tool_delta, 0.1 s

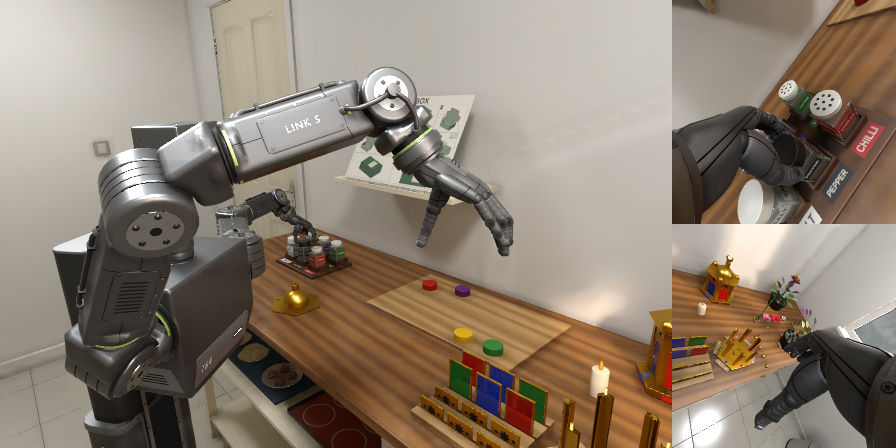R 151 192 534, 0 100 0, 96 0 -28, 81, tips 13 -10 103, 18 89 104, 3 90 105, -11 90 102, -24 88 86. L -146 538 1572, -1 100 0, -94 -1 -35, 41, tips 14 -12 105, 20 -65 106, 5 -66 105, -8 -33 49, -18 -34 44. Base. Camera 1491, -1 29 96, 100 5 0

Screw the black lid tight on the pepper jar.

R501501500500500500500 L503498501501501515485t499488498i499505499m501507499r500499499l500500500 B500500500
